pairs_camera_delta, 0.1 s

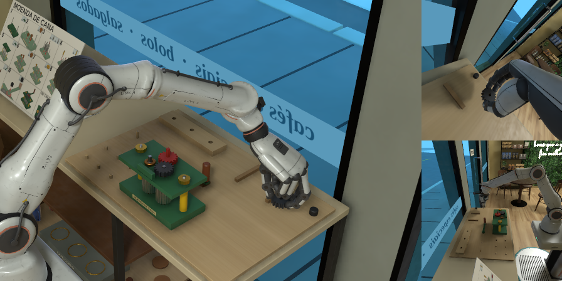R 185 146 1721, -4 82 57, 89 29 -34, 36, tips 21 36 176, 34 93 178, 9 93 178, -14 60 80, -31 59 72. Base. Camera 1176, 5 -82 -57

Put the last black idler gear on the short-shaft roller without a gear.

position x=-41 y=-25 z=-8 rotation rx=+0.9 ry=-13.0 rz=-8.8 grip=-15 thumb thumb_x=+3 thumb_y=+28 thumb_z=-8 index index_x=-2 index_y=-14 index_z=-4 middle middle_x=+0 middle_y=-12 middle_z=-4 ring ring_x=+0 ring_y=+2 ring_z=-1 little little_x=+0 little_y=+0 little_z=+0 | base forward=+0 left=+0 turn_left=+0.0
